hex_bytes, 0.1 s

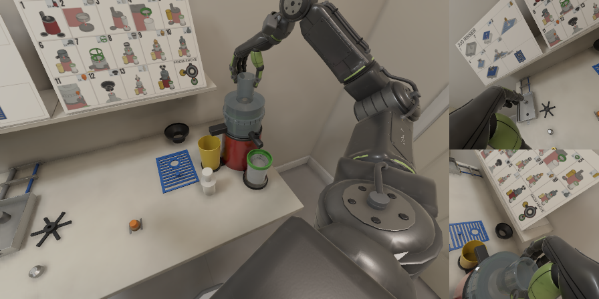R 64 255 544, 0 100 0, -84 0 55, 49, tips 14 13 124, 21 77 125, 4 78 126, -13 71 122, -28 74 109. L -401 180 95, 0 100 0, 64 0 -77, 96, tips 15 12 123, 21 -106 124, 4 -106 125, -13 -107 122, -28 -104 102. Base. Head -40 46. Camera 603, 0 72 70, 100 0 0

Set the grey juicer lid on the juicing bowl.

7FC80F8068017FFA4CA49800800800800800800800800800800800800800800800800800800800800800000800800800800800800800800800800800800800800800800800800800800
